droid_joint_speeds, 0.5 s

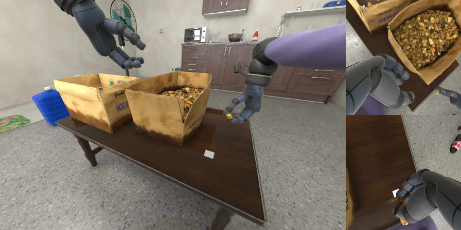R joints 95 -12 -55 25 56 -93 92, 695 15 161, -43 58 -69, 28 -65 -71, 14, tips 17 21 106, 26 51 106, 7 51 106. L joints 53 71 -15 138 -99 80 -31, 538 255 354, 34 -83 -44, -24 -52 82, 26, tips 17 -20 105, 26 -61 107, 7 -61 107. Torso joints 42. Camera 296 42 357, 78 39 -48, 44 -90 0

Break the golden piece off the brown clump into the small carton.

[0.10, 0.19, -0.32, 0.37, 0.60, -0.27, 0.83, 1.00, 0.000, 0.000, 0.000, 0.000, 0.000, 0.000, 0.000, 0.000, 0.000, 0.60, -0.76, -0.71, -0.12, -0.60, 0.60, 0.37, 0.68, 0.000, 0.000, 0.000, 0.000, 0.000, 0.000, 0.000, 0.000, 0.000, 0.001]
